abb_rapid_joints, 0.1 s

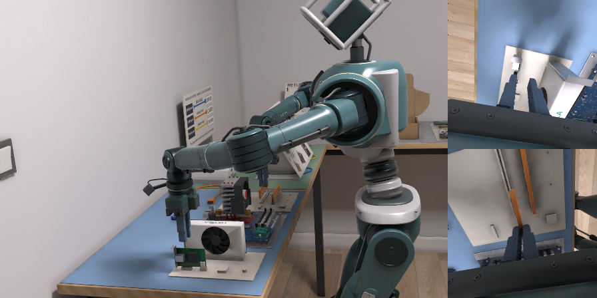R joints 73 59 -93 121 -108 79 -25, 365 -229 83, 1 0 -100, -100 1 -1, 5. L joints 80 55 -94 95 -97 78 -140, 475 292 97, 0 -1 -100, -2 -100 1, 20. Torso joints 457. Base. Camera -23 1584 638, 27 -94 -22, -96 -26 -8
T_ROB_R: MoveAbsJ [72.5,59.2,-93.3,121.5,-108.1,79.0,-25.2], vmax, fine, tool0;
T_ROB_R: g_MoveTo 5.3;
T_ROB_L: MoveAbsJ [79.6,54.9,-94.1,95.1,-97.0,77.6,-139.9], vmax, fine, tool0;
T_ROB_L: g_MoveTo 19.8;
Set_torso [457.1];
Set_base [0.0,0.0,0.0];

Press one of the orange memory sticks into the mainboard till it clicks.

T_ROB_R: MoveAbsJ [72.8,51.3,-93.4,123.5,-109.6,81.7,-15.5], vmax, fine, tool0;
T_ROB_R: g_MoveTo 0.1;
T_ROB_L: MoveAbsJ [79.6,54.9,-94.1,95.1,-97.0,77.5,-139.9], vmax, fine, tool0;
Set_base [0.1,-0.1,0.0];
